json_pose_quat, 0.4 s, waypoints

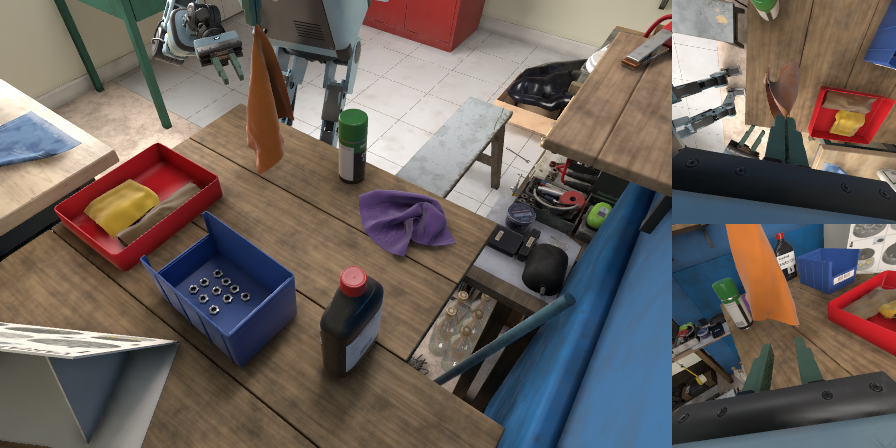R 429 20 154, 62 71 -32, 75 -66 -1, 28. L 532 169 367, 0 -5 -100, 95 -32 2, 2. Base. Camera 1273 636 750, -61 -25 -75, -37 93 -1
{"right": {"position": [0.429, 0.020, 0.154], "rotation": [0.245, -0.742, -0.332, -0.529], "gripper": 0.028}, "left": {"position": [0.532, 0.169, 0.367], "rotation": [0.022, 0.813, 0.582, -0.015], "gripper": 0.002}, "base": [0.000, 0.000, 0.000]}

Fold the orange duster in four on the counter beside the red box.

{"right": {"position": [0.430, 0.026, 0.156], "rotation": [0.222, -0.751, -0.298, -0.545]}, "left": {"position": [0.544, 0.167, 0.378], "rotation": [0.038, 0.755, 0.654, -0.030], "gripper": 0.001}}
